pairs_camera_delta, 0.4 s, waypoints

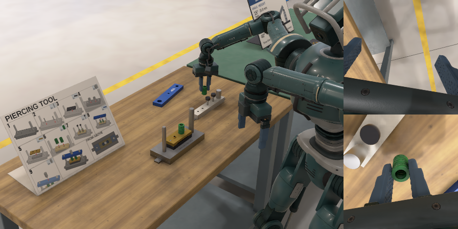R 154 -124 2142, -1 86 51, -96 13 -24, 23. L 242 59 1381, 0 86 51, 37 47 -80, 110. Base. Camera 1052, 0 -86 -51

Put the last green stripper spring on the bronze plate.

R: position x=-82 y=+39 z=-122 rotation rx=-0.3 ry=+16.0 rz=+9.3 grip=-23 | L: position x=+0 y=+0 z=+0 | base forward=+0 left=+0 turn_left=+0.0
